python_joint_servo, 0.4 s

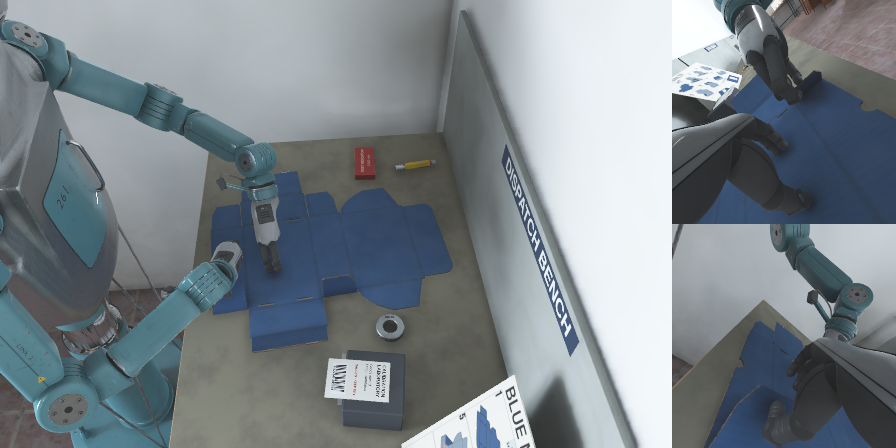R joints 12 21 -28 108 55 -66 -43, 374 -53 48, 6 21 -98, 29 93 22, 25, tips 16 20 106, 16 75 107, 6 43 74. L joints 45 17 -59 75 69 -60 -46, 453 13 17, 1 0 -100, -10 100 0, 64, tips 15 -8 125, 21 -87 125, 4 -87 125. Torso joints 410. Base. Camera 514 -794 1046, 8 64 -76, 99 -16 -3
right.servo_j([0.204, 0.361, -0.480, 1.884, 0.966, -1.160, -0.744])
right.gripper.move(0.025)
right.move_thumb(0.016, 0.020, 0.106)
right.move_index(0.016, 0.075, 0.107)
right.move_middle(0.006, 0.043, 0.074)
left.servo_j([0.793, 0.297, -1.033, 1.311, 1.204, -1.047, -0.802])
left.gripper.move(0.064)
left.move_thumb(0.015, -0.008, 0.125)
left.move_index(0.021, -0.087, 0.125)
left.move_middle(0.004, -0.087, 0.125)
torso.move(0.410)
base.move(0.000, 0.000, 0.000)

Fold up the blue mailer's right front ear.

right.servo_j([0.176, 0.323, -0.507, 1.786, 0.980, -1.049, -0.847])
right.gripper.move(0.026)
right.move_thumb(0.016, 0.018, 0.107)
right.move_middle(0.006, 0.043, 0.075)
left.servo_j([0.813, 0.317, -1.025, 1.377, 1.202, -1.092, -0.747])
left.move_index(0.021, -0.086, 0.125)
left.move_middle(0.004, -0.088, 0.126)
